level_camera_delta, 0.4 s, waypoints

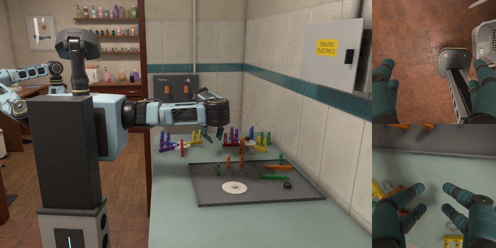R 135 466 1348, 29 95 7, -94 30 -15, 25, tips 19 -21 131, 19 21 131, -19 20 131, -19 -20 131. L -648 356 1461, 0 100 0, 100 0 -8, 112, tips 19 66 131, 19 -66 131, -19 -66 131, -19 66 131. Base. Camera 582, 0 28 96, 100 1 0

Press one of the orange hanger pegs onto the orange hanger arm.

R577495437535610499499t500500500i500499500r500500500 L500500500500500500500 B499500500
